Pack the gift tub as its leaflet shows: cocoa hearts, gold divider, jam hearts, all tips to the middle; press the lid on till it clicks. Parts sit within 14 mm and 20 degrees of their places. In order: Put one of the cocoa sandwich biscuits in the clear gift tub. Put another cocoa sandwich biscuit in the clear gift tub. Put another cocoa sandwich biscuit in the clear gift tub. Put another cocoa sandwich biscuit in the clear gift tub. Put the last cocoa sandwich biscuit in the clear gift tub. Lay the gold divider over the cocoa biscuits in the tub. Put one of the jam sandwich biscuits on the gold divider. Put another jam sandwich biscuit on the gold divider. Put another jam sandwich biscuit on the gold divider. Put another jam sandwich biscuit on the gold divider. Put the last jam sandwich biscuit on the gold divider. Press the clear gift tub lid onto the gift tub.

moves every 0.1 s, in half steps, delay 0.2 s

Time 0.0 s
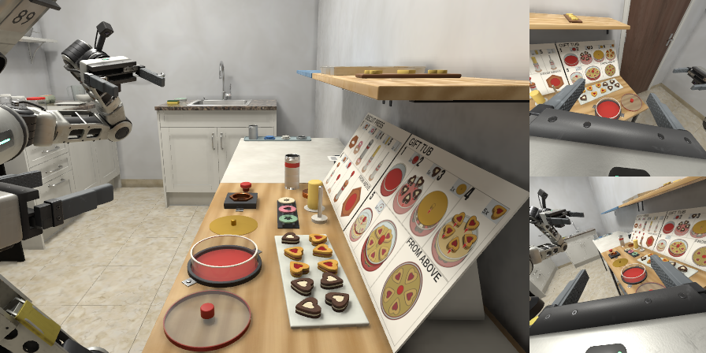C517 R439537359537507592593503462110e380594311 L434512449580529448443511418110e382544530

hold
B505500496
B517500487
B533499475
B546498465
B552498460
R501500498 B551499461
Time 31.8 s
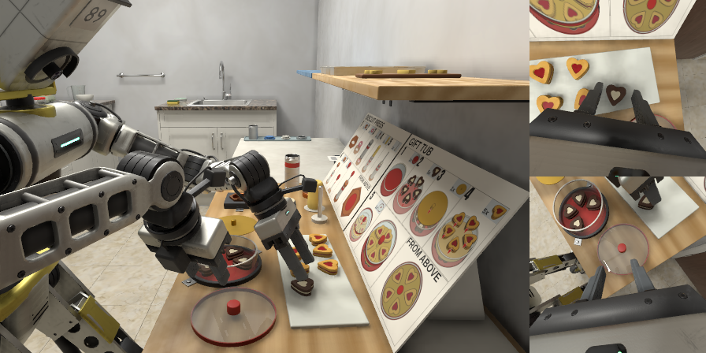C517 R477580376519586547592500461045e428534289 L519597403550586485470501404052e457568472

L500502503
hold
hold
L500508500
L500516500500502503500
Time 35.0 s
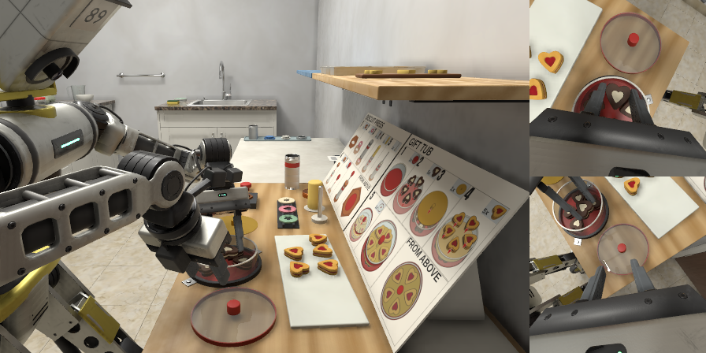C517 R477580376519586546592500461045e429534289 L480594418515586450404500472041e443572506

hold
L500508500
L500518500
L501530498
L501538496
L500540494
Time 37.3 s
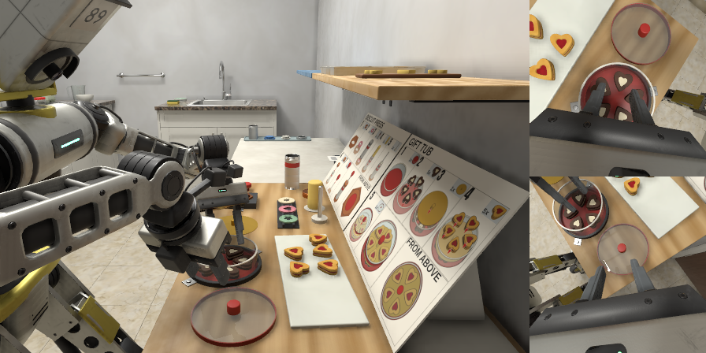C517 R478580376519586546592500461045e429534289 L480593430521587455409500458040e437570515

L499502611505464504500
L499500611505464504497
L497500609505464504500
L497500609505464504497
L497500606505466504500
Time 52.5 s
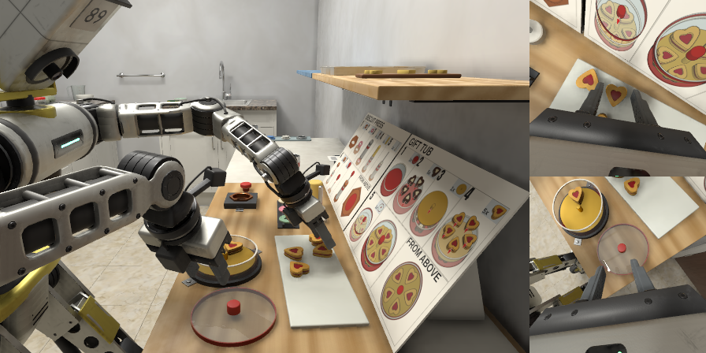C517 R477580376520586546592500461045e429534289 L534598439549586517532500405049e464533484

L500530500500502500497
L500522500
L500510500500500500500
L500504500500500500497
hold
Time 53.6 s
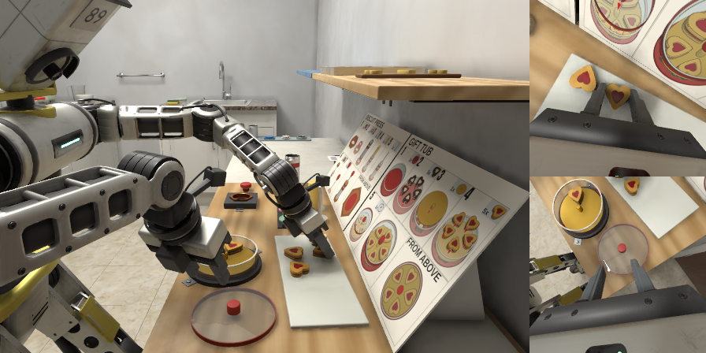C517 R477580376519586546592500461045e429534289 L534604439549586516532500405041e464536484

L497480500
L484460497500502500500
L467446492500506500500e493458523
L437452484500514500500
L408474478500522500500
L394492476500526500500
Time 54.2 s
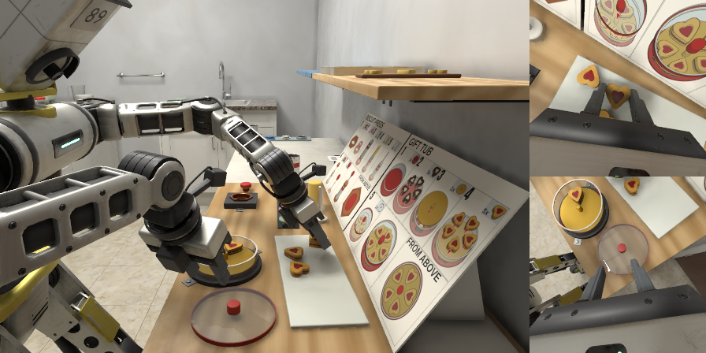C517 R477580376519586546592500461045e429534289 L529595437550585515528500404041e462528489

L391500476500526500500
L391506473500524503500e490490523
L395506474500524503500e494490510
L414506480500520500500
L438506486500514500500
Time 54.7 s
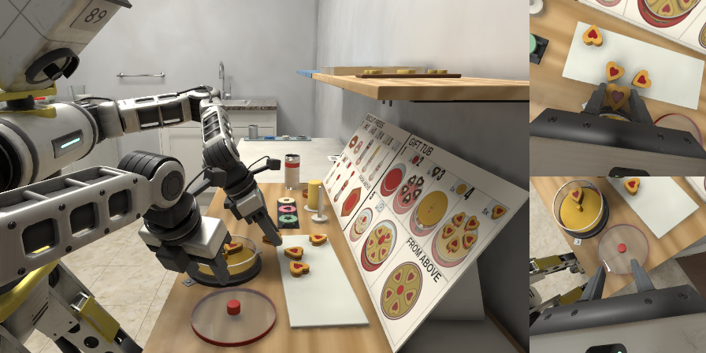C517 R477580376519586546592500461045e429534289 L500593430552586503505500400041e459525497

L465506491500508503500
L486502495
hold
hold
hold
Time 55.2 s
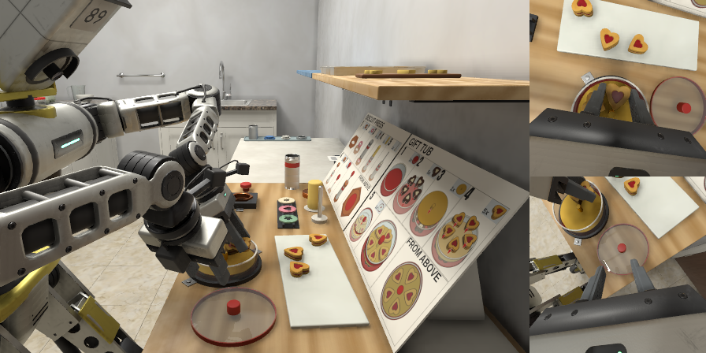C517 R477580376519586546592500461045e429534289 L488594428551586498496500400041e459525498

L503510500
L504520498
L504530498
L504532501
L502524501
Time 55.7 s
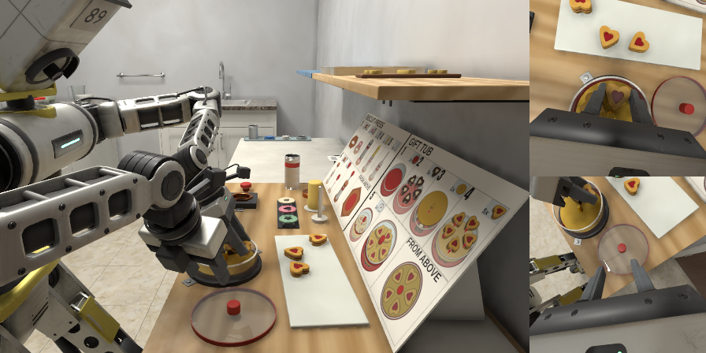C517 R477580376520586546592500461045e429534289 L489598427551586498496500400041e459528497

L500512500498500499505
hold
hold
hold
L500490500
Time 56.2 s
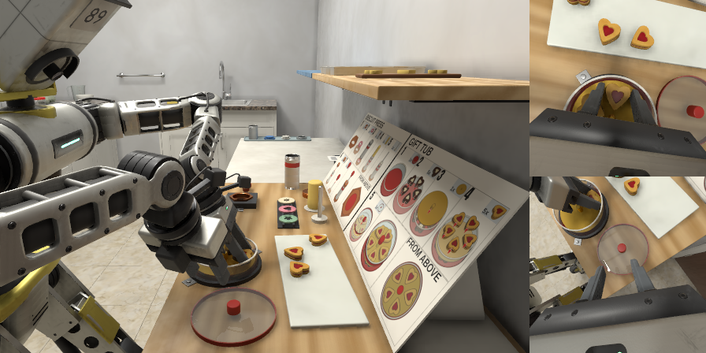C517 R477580376520586546592500461045e429534289 L489601428551586498496500400046e459530497

L502480501
L508468507502500504500e495472506
L521462516502496510506
L552472532501490520500
L583490549499486531500
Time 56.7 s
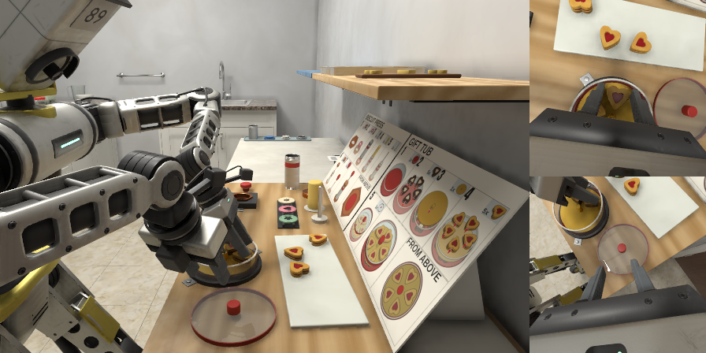C517 R477580376520586546592500461045e429533289 L491595429549587499497500400046e458525498

L599498557498484536500
L599500557498484536500
L587500552498486533500
L579500546496486529500
L572500542497488524500
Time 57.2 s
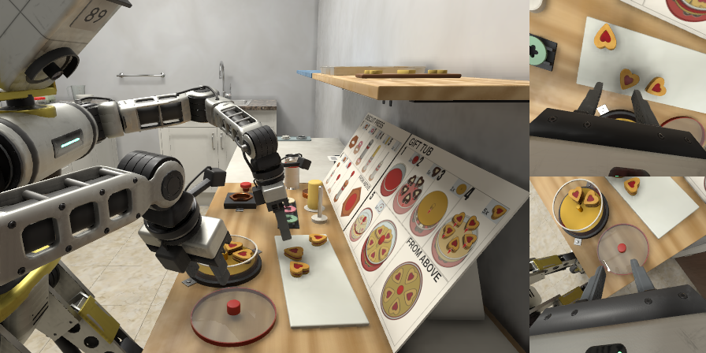C517 R477580376520586546592500461045e429533289 L515593443519598502511500401052e459527497

L563504537497490521500
L550510531498492517500
L531522519499494510500
L515528510
L506522505
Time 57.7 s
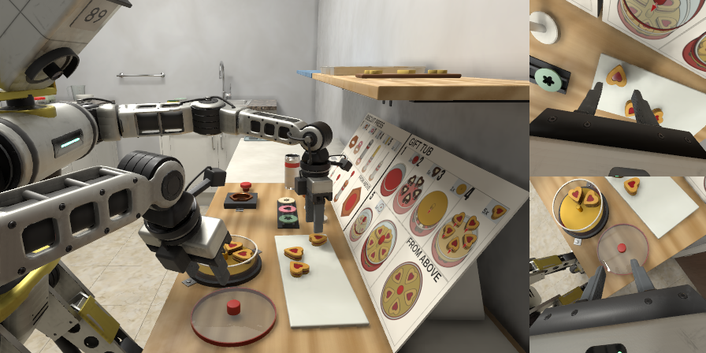C517 R478580376520586546592500461045e429533289 L530596452500600500520500402052e464534482

L503510503
L502504501
hold
hold
L500500500
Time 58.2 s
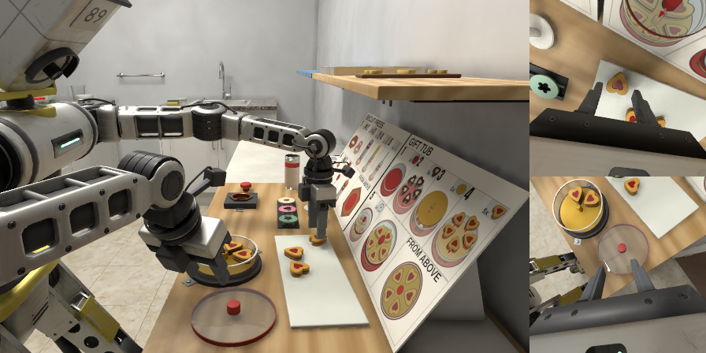C517 R477580376519586546592500461045e429533289 L530599453500600500520500402052e464536481

L500506500
L500514500
L500524500
L500528500499500502497
L500520500
L501510498
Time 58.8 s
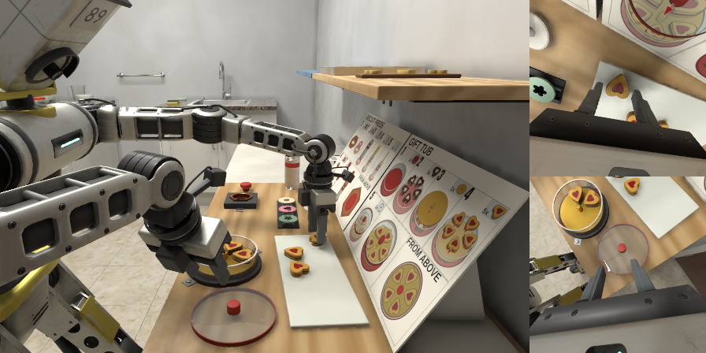C517 R477580376519586546592500461045e429533289 L530604453500600500520500402052e464538480

L500502500501500498497
hold
L500500500500500500497
hold
L500500500500500500497
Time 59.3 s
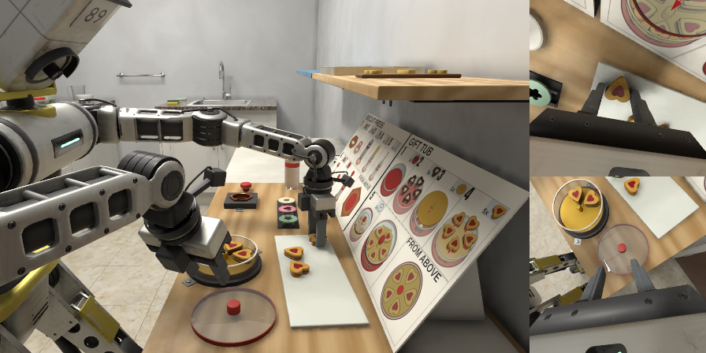C517 R477580376520586546592500461045e429533289 L530605453500600500520500402043e464539480

hold
L500500500500500500497
hold
hold
L500490500
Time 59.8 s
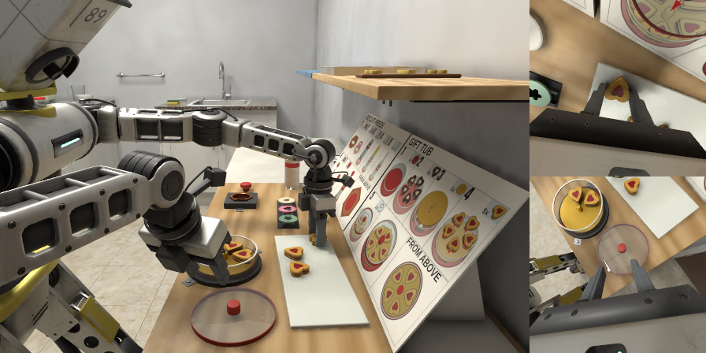C517 R477580376519586546592500461045e429533289 L530605453500600500520500402041e464539480

L497480500500502500500
L484460497500506500500
L467446489500514500500
L438454483500524500500
L412474476500534500500
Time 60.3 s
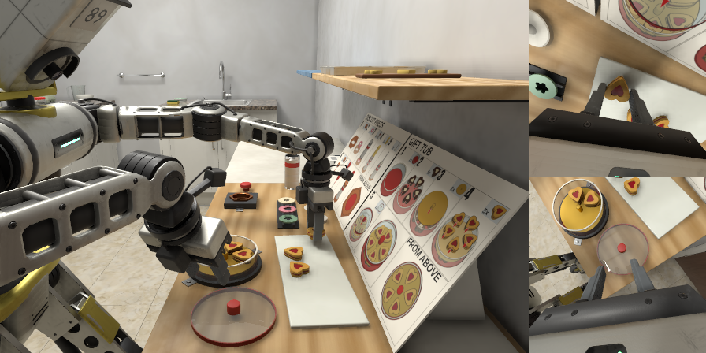C517 R478580376519586546592500461045e429533289 L527597451500600500515500401041e463534485

L396488473499540502500
L387496468500546503500e477482554
L382502465502548501500e480484541
L379506465500548500500e484490531
L379508465499546502500e486494525
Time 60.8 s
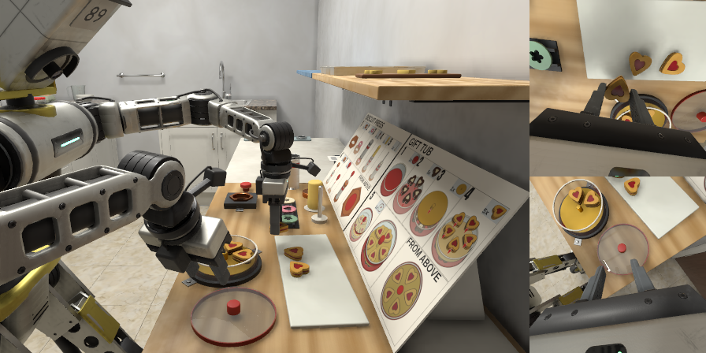C517 R477580376519586546592500461045e429533289 L499593443501600500477501403041e457528501

L384504465500546503500
L402504470500540503500
L425506477499530502500
L454504486499518502500
L478502494500508503500
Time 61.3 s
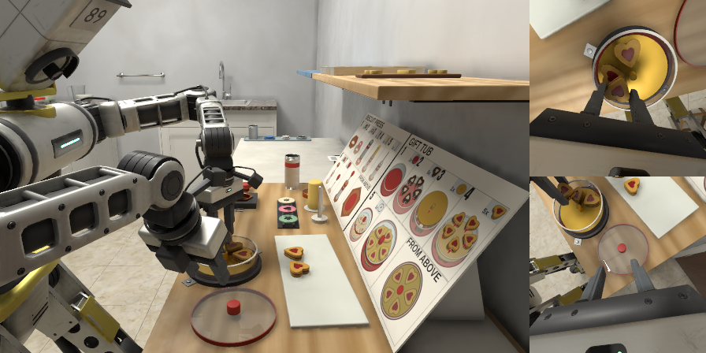C517 R477580376519586546592500461045e429534289 L471595435501600500442500418041e455527505

hold
L498500499
hold
hold
L499510502
L496520502
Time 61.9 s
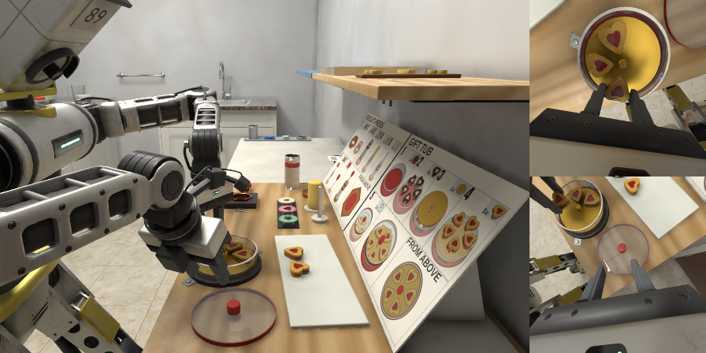C517 R477580376519586546592500461045e429534289 L468595434500600500439500420041e456527504

L495528503
L497532503
L499524502
L500512500498498499505
hold
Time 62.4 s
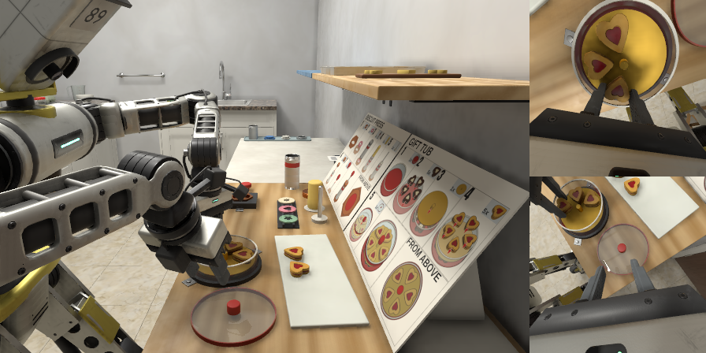C517 R477580376519586546592500461045e429534289 L468601435499600500440500420041e456530504

L500502500500500500500
L500500500
hold
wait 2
L500492500
L503480500
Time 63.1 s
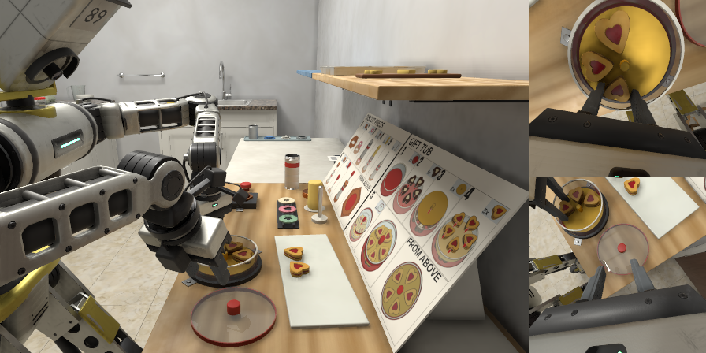C517 R477580376519586546592500461045e429534289 L468602435500600500440500420046e456531504

L514468499498498496500
L532464496495494493506
L566476497489486485500
L596490499484478476500e492496512
L612498503484474470500
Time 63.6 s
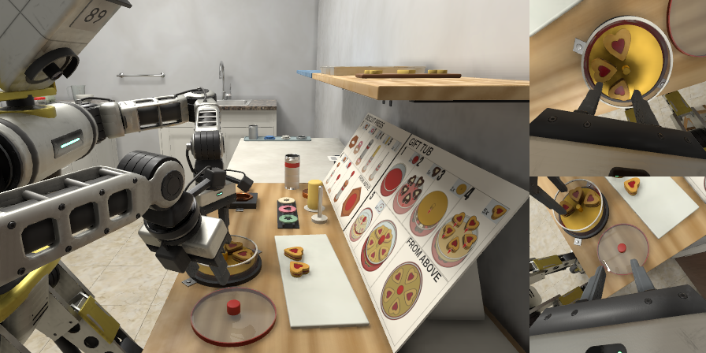C517 R477580376520586546592500461045e429534289 L475595435506600496444500417052e455528506

L618498502484472467500
L621500502484472467500
L616500501487472467500
L596502499490478469500
L572502500491484476500
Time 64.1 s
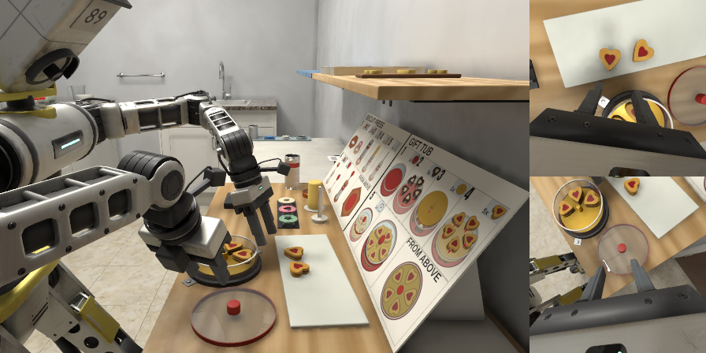C517 R477580376520586546592500461045e429534289 L507595435537592488467500405052e455531506

L543510500496490486500
L520516499498494493500
L506514500
L502508501
hold
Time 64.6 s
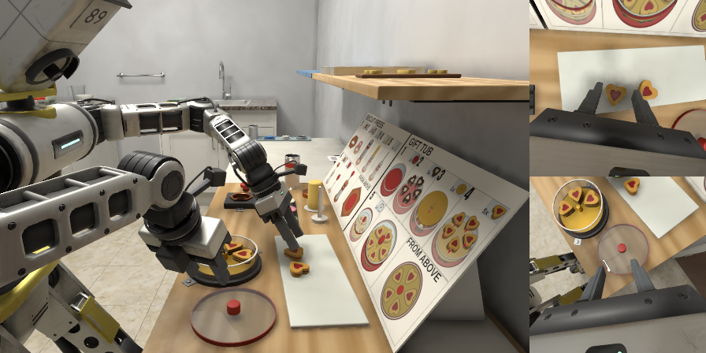C517 R477580376520586546592500461045e429534289 L518597435548587488476500403052e456535504

hold
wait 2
L500508500e501498498
L500518500500502500500e500500500
L500526500
L500528500500500500497
